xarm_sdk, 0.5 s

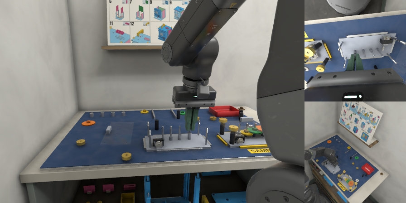R 378 170 861, 17 7 -98, -34 94 0, 4. Base. Camera -165 143 1074, 94 25 -25, 26 -97 0
arm.set_servo_cartesian([378.4, 169.6, 860.5, 179.7, 10.3, -160.2])
arm.set_gripper_position(28)
base.move(0.0, 0.0, 0.0)

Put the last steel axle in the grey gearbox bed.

arm.set_servo_cartesian([378.9, 170.0, 853.2, 179.8, 10.3, -160.1])
arm.set_gripper_position(105)
